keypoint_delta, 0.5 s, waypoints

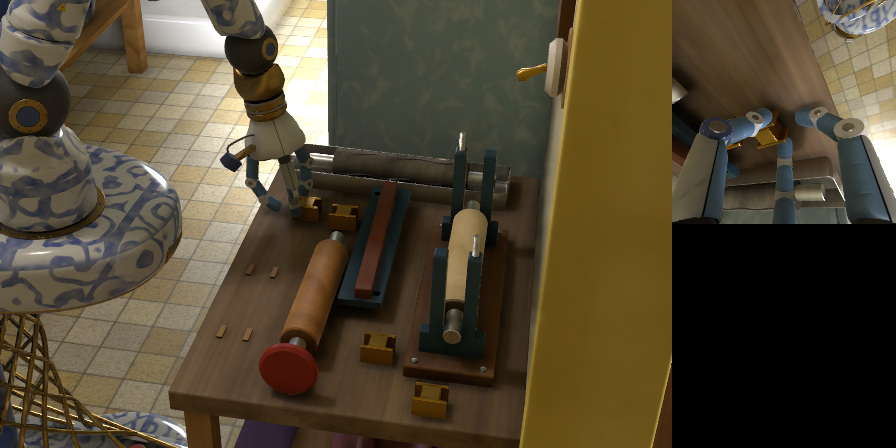R -74 814 1314, 19 98 -4, -32 10 94, 31, tips 0 -23 148, 20 11 147, -21 13 148. Base. Camera 840, 0 55 84, 100 0 0

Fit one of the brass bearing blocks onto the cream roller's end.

R500500500493502522507498479t500509496i490495496m511491494
